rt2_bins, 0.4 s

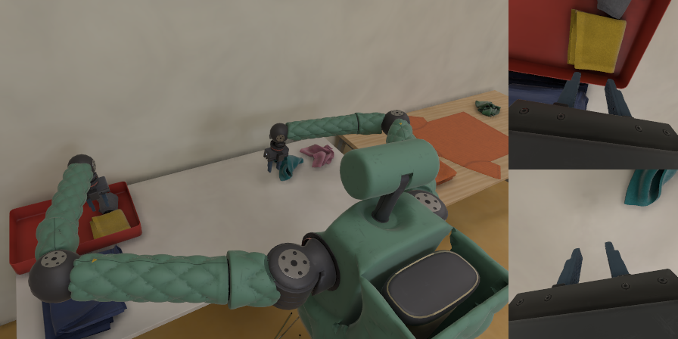R 750 -160 951, 0 0 -100, 1 -100 0, 39. L 794 623 981, 1 -9 -100, 1 -100 9, 41. Base. Camera -257 600 1990, 64 -41 -65, -48 -88 9

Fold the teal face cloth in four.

0 133 119 119 125 127 135 166 125 120 129 125 126 119 160 128 128 128
